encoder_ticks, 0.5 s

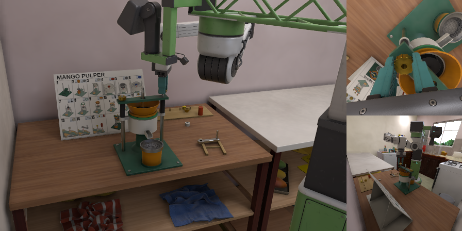R joints 80 101 -88 130 -80 84 -158, 620 -84 269, 0 0 -100, -46 89 0, 28. Torso joints 405. Base. Camera -175 910 703, 55 -74 -40, -79 -61 4
2960,3199,1047,3529,1136,3007,254,28,405,0,0,2048

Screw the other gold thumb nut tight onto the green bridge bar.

2958,3192,1034,3529,1122,3003,255,1,405,0,0,2048
